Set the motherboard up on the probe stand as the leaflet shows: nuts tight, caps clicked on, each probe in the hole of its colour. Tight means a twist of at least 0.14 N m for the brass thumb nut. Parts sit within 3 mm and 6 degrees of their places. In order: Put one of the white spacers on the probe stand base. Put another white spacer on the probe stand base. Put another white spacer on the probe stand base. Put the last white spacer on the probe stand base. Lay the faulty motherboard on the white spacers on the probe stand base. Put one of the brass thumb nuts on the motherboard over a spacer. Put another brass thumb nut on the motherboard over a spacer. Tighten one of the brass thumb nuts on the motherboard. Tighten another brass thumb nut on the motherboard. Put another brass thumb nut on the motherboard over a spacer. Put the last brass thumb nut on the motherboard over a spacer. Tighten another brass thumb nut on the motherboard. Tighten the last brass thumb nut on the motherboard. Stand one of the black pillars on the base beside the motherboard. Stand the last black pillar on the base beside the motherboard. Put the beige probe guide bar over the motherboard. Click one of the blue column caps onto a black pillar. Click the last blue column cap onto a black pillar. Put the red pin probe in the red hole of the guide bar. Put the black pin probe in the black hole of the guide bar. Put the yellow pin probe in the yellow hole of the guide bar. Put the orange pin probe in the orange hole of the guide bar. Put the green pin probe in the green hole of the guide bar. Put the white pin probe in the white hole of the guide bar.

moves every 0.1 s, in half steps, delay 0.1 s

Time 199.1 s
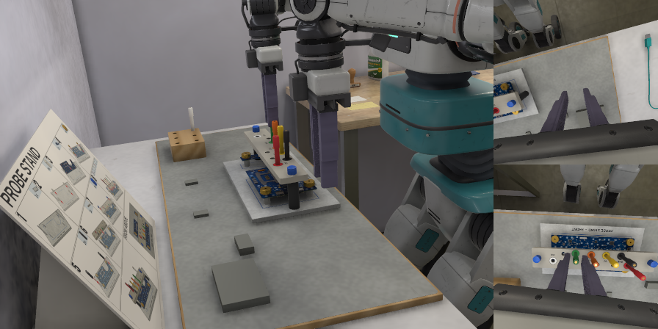C521 R505576527500600500511500401025e514512602 L521576431500600500511500401034e581518387

R466448542
R445462570
R432484587
R427498593
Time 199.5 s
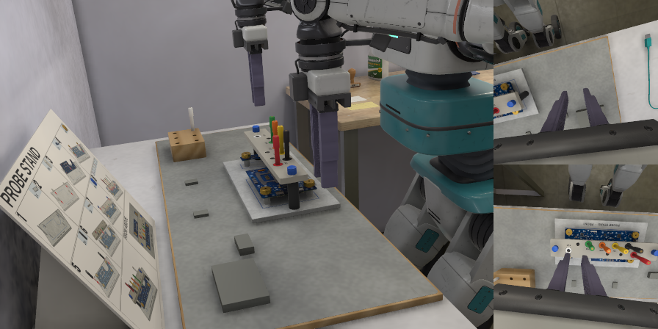C521 R495568541500600499511499401025e518511612 L521576431500600500511500401034e581518387

R425502597
R425500597e522506544
R426500596
R425500594
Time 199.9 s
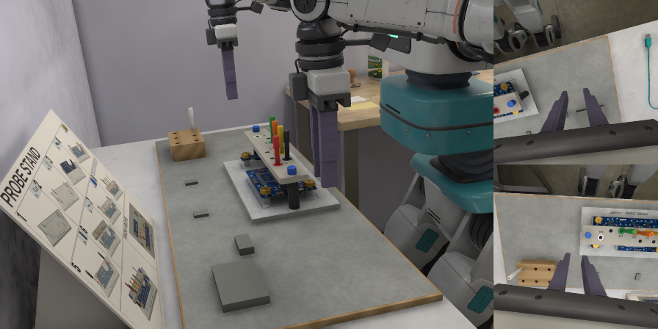C521 R479568562501600499511499401025e522513622 L521576431500600500511500401034e581518387

R423500595
R423500595
R426500596e502500503
R425502594e498498494
